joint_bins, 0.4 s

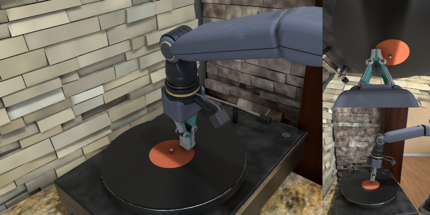R joints -43 8 6 95 -8 69 1, 391 284 160, 18 2 -98, -76 63 -12, 0. Camera -136 204 535, 86 21 -47, 18 -98 -11

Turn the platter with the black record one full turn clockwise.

117 118 137 140 126 129 148 0
